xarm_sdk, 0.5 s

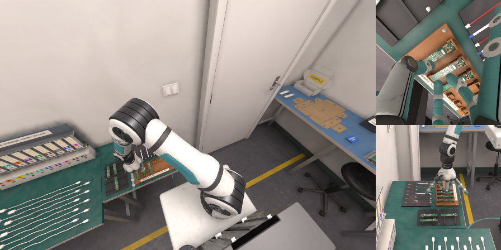R 441 333 867, 1 0 -100, 0 -100 0, 28, tips 0 -23 147, 109 -35 133, 13 17 147, -13 18 147, -110 -36 132. Base. Camera 12 158 1731, 58 -26 -77, -40 -92 0
arm.set_servo_cartesian([440.7, 332.8, 867.0, 179.8, -0.4, 0.0])
arm.set_gripper_position(151)
arm.move_thumb(0.0, -22.6, 146.9)
arm.move_index(108.6, -35.2, 133.1)
arm.move_middle(13.0, 17.4, 146.6)
arm.move_ring(-12.8, 17.6, 146.7)
arm.move_little(-109.8, -35.9, 132.0)
base.move(0.0, 0.0, 0.0)

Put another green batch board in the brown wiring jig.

arm.set_servo_cartesian([432.3, 469.5, 859.6, 180.2, -0.2, 2.9])
arm.move_thumb(0.0, -22.3, 146.9)
arm.move_index(113.7, -37.2, 128.1)
arm.move_middle(13.0, 17.6, 146.6)
arm.move_ring(-13.1, 17.8, 146.9)
arm.move_little(-112.3, -36.8, 129.4)
base.move(0.1, -0.1, 0.0)
